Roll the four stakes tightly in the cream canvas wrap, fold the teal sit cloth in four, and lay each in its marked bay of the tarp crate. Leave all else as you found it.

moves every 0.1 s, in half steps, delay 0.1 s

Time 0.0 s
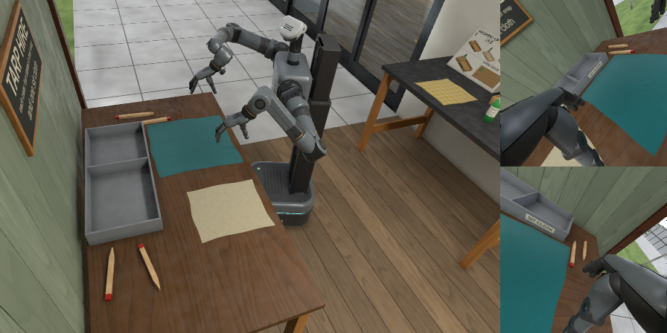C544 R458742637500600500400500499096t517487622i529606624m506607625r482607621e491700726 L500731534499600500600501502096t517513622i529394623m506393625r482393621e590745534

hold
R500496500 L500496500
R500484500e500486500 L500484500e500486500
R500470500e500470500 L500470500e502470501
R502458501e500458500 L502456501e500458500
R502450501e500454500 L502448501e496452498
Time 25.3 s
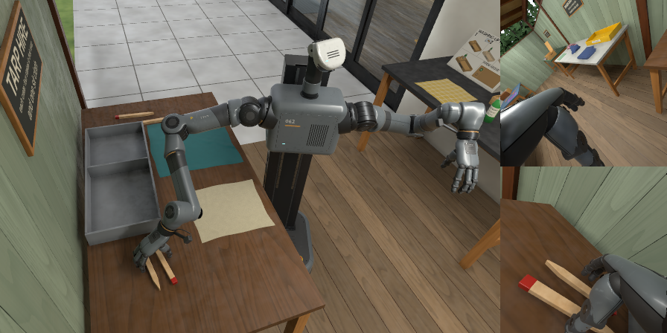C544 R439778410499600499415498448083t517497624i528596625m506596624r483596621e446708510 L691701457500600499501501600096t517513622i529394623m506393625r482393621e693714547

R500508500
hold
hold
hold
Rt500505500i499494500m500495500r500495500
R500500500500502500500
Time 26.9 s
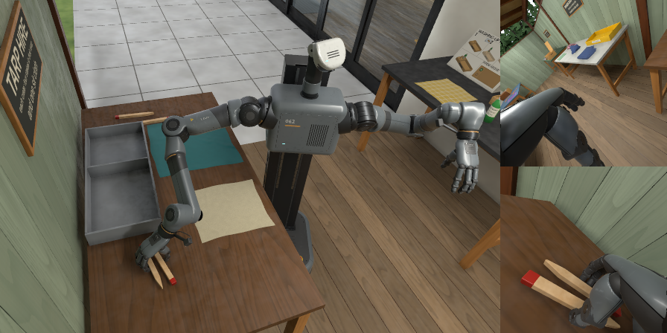C544 R439780410499600499414498448052t517511624i526579625m506580625r484580621e446709510 L691701457500600499501501600096t517513622i529394623m506393625r482393621e693714547

Rt500504500i500495500m500495500r500495500
Rt500504500i500495500m500495500r500495500
Rt500504500i500495500m500495500r500495500
Rt500505500i500495500m500495500r500495500
Rt500505500i500495500m500495500r500495500
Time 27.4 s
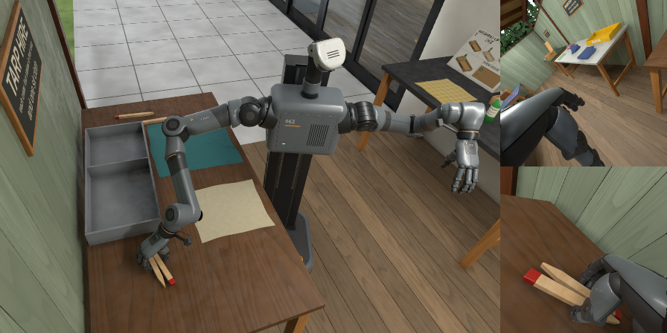C544 R439780410499600499414498448038t517517624i526571625m506572625r485573621e446709510 L691701457500600499501501600096t517513622i529394623m506393625r482393621e693714547

Rt500505500i500495500m500495500r500495500
Rt499500500i500495500m500498500r500499500
Rt500504499i500499499m500500499r500499500
Rt501510498i500497499m500499499r500498499
Rt501516497i500495498m500497499
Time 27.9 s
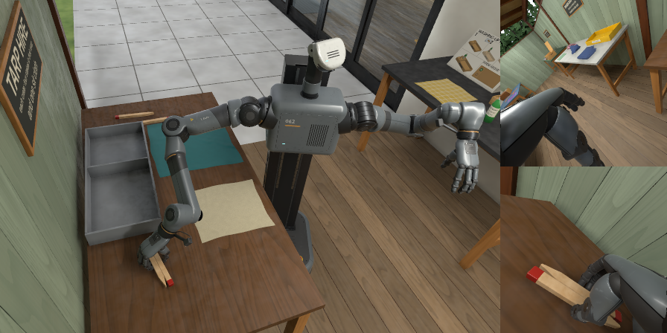C544 R439780410499600499414498448033t517518624i525567625m506569624r485569621e446709510 L691701457500600499501501600096t517513622i529394623m506393625r482393621e693714547

Rt501517497i499492498m500496499r500497499
Ri499491498m500495499
Rt501516497
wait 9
R500490500
R500480500
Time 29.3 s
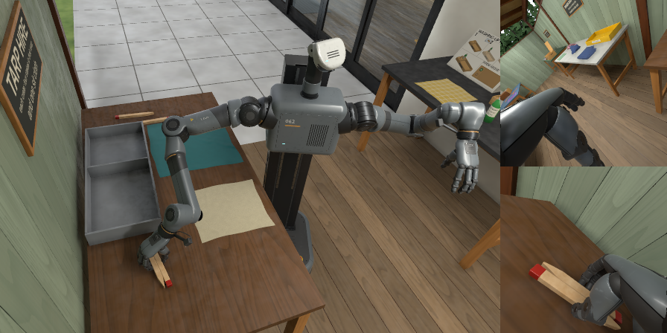C544 R439780410499600499414498448031t517520623i525567625m506568625r485569621e446709510 L691701457500600499501501600096t517513622i529394623m506393625r482393621e693714547

R500466500
R500454500
R500438500r500498500
R500428500
R500428500
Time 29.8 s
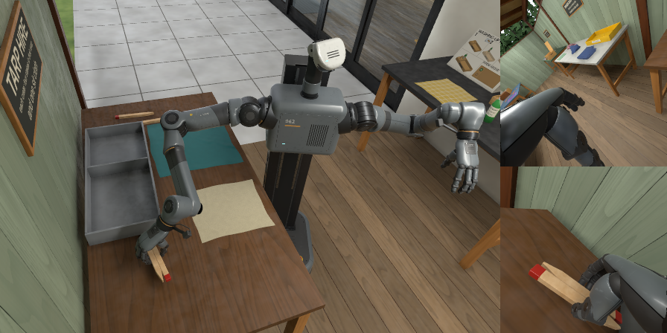C544 R439768410498600499414498448031t517520623i525567625m506568625r485569621e445704511 L691701457500600499501501600096t517513622i529394623m506393625r482393621e693714547

R499438502r500497499e495458504
R500452500
R500468500
R500482500
hold
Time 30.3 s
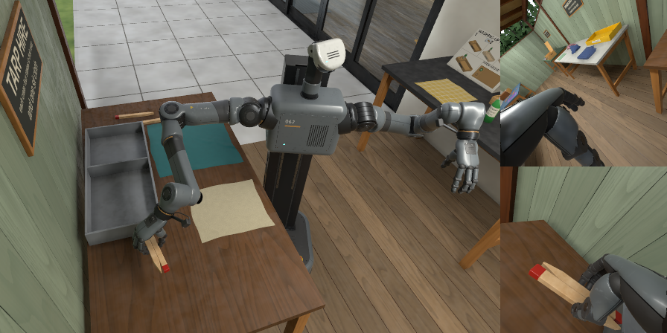C544 R439754410498600499414498448031t517520623i525567625m506568625r486568621e444695512 L691701457500600499501501600096t517513622i529394623m506393625r482393621e694714547

Rr500498500
hold
hold
Rr500497499
hold
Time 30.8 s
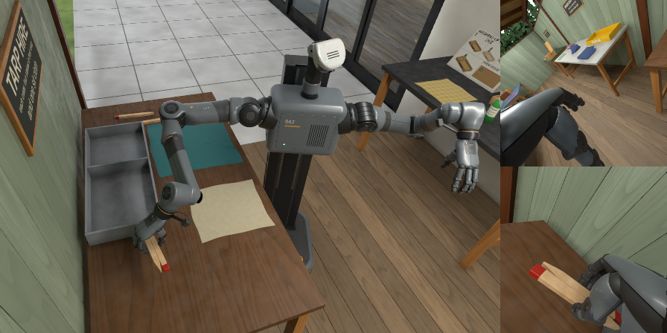C544 R439754410498600499414498448031t517520623i525567625m506568625r485569621e444695512 L691701457500600499501501600096t517513622i529394623m506393625r482393621e694714547

hold
Ri499491498 B500500499
B500500496
B500500493
Rt500516497 B500500490
